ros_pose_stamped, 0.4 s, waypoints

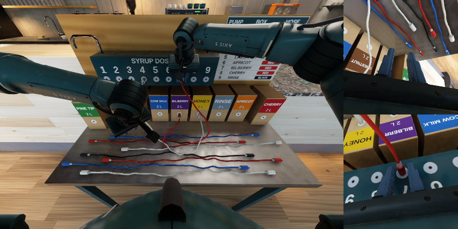R 613 -44 1078, 51 -1 -86, 0 100 -2, 26. L 387 150 994, 39 32 -87, -65 76 -2, 26. Base. Head 0 41. Camera 114 0 1303, 75 0 -66, 0 -100 0
right_pose: {position: {x: 0.6133, y: -0.0443, z: 1.0785}, orientation: {x: -0.002, y: 0.964, z: -0.007, w: 0.265}}
right_gripper: {position: 0.0262}
left_pose: {position: {x: 0.3867, y: 0.1502, z: 0.9939}, orientation: {x: -0.339, y: 0.904, z: 0.083, w: 0.246}}
left_gripper: {position: 0.0263}
base: {forward: 0.0000, left: 0.0000, turn_left: 0.000}
head: {pan: 0.001, tilt: 0.721}

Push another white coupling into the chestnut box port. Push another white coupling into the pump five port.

right_pose: {position: {x: 0.5512, y: -0.0603, z: 1.1055}, orientation: {x: 0.049, y: 0.963, z: -0.021, w: 0.265}}
left_pose: {position: {x: 0.3899, y: 0.1574, z: 0.9789}, orientation: {x: -0.382, y: 0.887, z: 0.094, w: 0.241}}
base: {forward: 0.0001, left: 0.0000, turn_left: 0.000}
